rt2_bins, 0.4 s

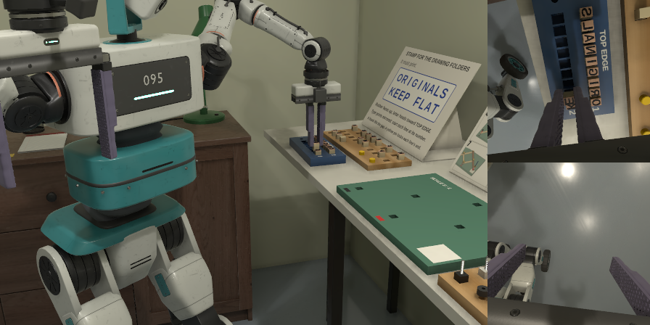R 417 -345 287, 0 0 -100, 0 -100 0, 128. L 162 531 57, 0 1 -100, 57 82 0, 16. Base. Camera 1031 -629 500, -67 67 -33, 71 70 -3

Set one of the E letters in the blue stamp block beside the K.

0 128 128 128 128 128 128 0 128 129 115 128 128 128 255 128 128 128
